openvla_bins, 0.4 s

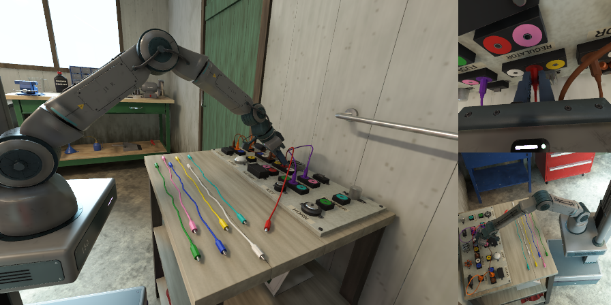R 211 32 802, 56 73 38, -21 -32 92, 12. Base. Camera 318, 7 -95 -31

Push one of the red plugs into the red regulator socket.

127 127 128 128 128 128 54 128 128 128
